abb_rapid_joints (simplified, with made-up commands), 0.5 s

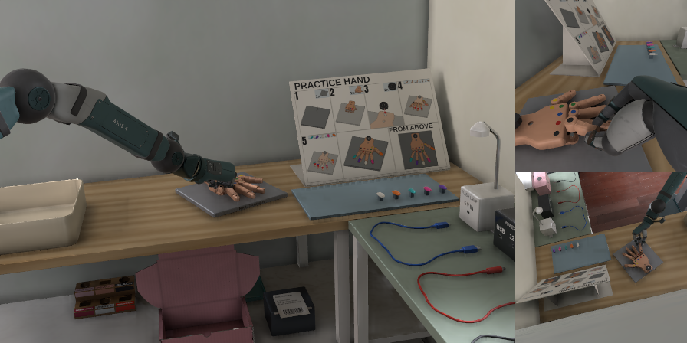R joints -38 65 64 -5 60, 682 525 57, 7 71 -70, 99 -10 -1, 3, tips 16 33 124, 16 58 126, 7 45 62. Torso joints 568. Base. Camera 548 -948 591, 15 93 -32, 98 -17 -6
MoveAbsJ [-37.6,65.3,63.8,-4.6,59.6], v10, fine, tool0;
g_MoveTo 3.4;
Set_thumb [16.1,33.0,124.2];
Set_index [15.7,57.8,126.0];
Set_middle [6.9,45.0,62.4];
Set_torso [567.9];
Set_base [0.0,0.0,0.0];

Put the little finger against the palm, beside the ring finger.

MoveAbsJ [-37.9,67.2,62.2,-4.6,59.3], v30, fine, tool0;
g_MoveTo 0.0;
Set_thumb [18.1,46.2,120.1];
Set_index [17.8,44.4,121.6];
Set_middle [6.8,45.0,62.3];
